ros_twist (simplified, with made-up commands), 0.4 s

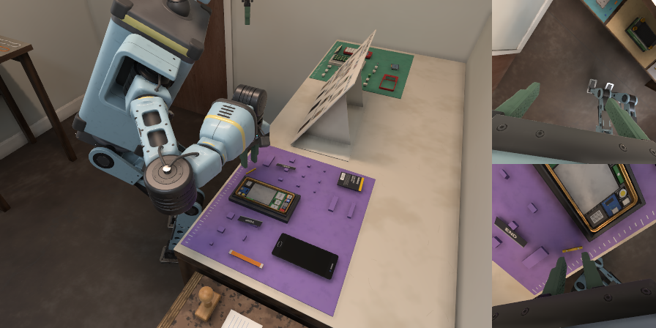R 346 -304 40, 0 0 -100, -78 -63 0, 26. L 345 429 209, 0 0 -100, 0 -100 0, 110. Base. Camera 332 -1022 689, 0 74 -68, 100 0 0

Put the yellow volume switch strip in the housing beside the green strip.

right_twist: {linear: {x: 0.002, y: 0.001, z: -0.041}, angular: {x: 0.00, y: 0.00, z: -0.01}}
right_gripper: {position: 0.047}
left_twist: {linear: {x: 0.000, y: 0.000, z: 0.000}, angular: {x: 0.00, y: 0.00, z: 0.00}}
left_gripper: {position: 0.110}
cmd_vel: {linear: {x: 0.000, y: 0.000}, angular: {z: 0.000}}
